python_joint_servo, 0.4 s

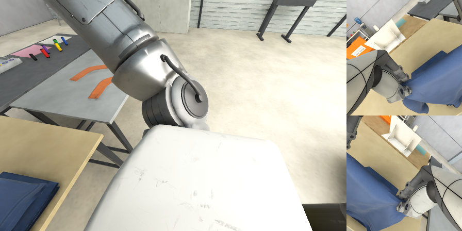R joints 132 45 -118 101 -86 47 -104, 602 -27 312, 0 0 -100, 100 9 0, 4, tips 16 33 135, 26 51 135, 9 54 137, -12 52 131. L joints 58 41 -26 127 51 -116 60, 608 167 313, 0 1 -100, -100 8 0, 3, tips 16 -35 134, 25 -54 136, 8 -56 137, -11 -53 132. Torso joints 715. Base. Head -80 52. Camera 69 -77 587, 10 -61 -79, -99 -17 0
right.servo_j([2.312, 0.782, -2.067, 1.764, -1.500, 0.827, -1.807])
right.gripper.move(0.004)
right.move_thumb(0.016, 0.033, 0.135)
right.move_index(0.026, 0.051, 0.135)
right.move_middle(0.009, 0.054, 0.137)
right.move_ring(-0.012, 0.052, 0.131)
left.servo_j([1.017, 0.722, -0.462, 2.216, 0.889, -2.023, 1.048])
left.gripper.move(0.003)
left.move_thumb(0.016, -0.035, 0.134)
left.move_index(0.025, -0.054, 0.136)
left.move_middle(0.008, -0.056, 0.137)
left.move_ring(-0.011, -0.053, 0.132)
torso.move(0.715)
base.move(0.000, 0.000, 0.000)
head.move(-1.398, 0.902)

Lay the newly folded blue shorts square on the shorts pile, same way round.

right.servo_j([2.312, 0.784, -2.067, 1.765, -1.500, 0.826, -1.809])
right.gripper.move(0.001)
right.move_thumb(0.021, 0.071, 0.119)
right.move_index(0.020, 0.034, 0.126)
right.move_middle(0.006, 0.042, 0.130)
right.move_ring(-0.011, 0.048, 0.129)
left.servo_j([1.018, 0.721, -0.462, 2.216, 0.890, -2.024, 1.049])
left.gripper.move(0.000)
left.move_thumb(0.020, -0.068, 0.120)
left.move_index(0.020, -0.034, 0.125)
left.move_middle(0.006, -0.043, 0.130)
left.move_ring(-0.011, -0.052, 0.131)
